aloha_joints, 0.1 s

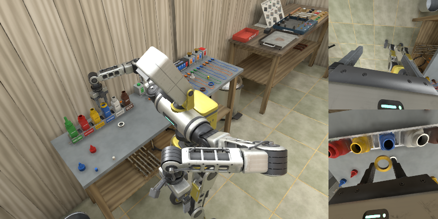R joints 67 104 -69 94 96 -89 64, 281 -582 185, -1 0 -100, -96 -28 1, 47. L joints 3 122 22 118 130 -94 35, 302 317 360, 0 0 -100, 0 -100 0, 110. Torso joints 478. Base. Camera 493 656 1095, -36 -67 -65, -83 54 -9
[0.051, 2.132, 0.383, 2.068, 2.267, -1.637, 0.618, 1.00, 1.173, 1.820, -1.204, 1.635, 1.668, -1.554, 1.118, 0.43, 0.478, 0.000, 0.000, 0.000]

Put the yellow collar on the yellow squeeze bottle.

[0.051, 2.132, 0.383, 2.068, 2.268, -1.637, 0.618, 1.00, 1.177, 1.649, -1.109, 1.429, 1.587, -1.647, 1.057, 0.34, 0.478, 0.000, 0.000, 0.000]
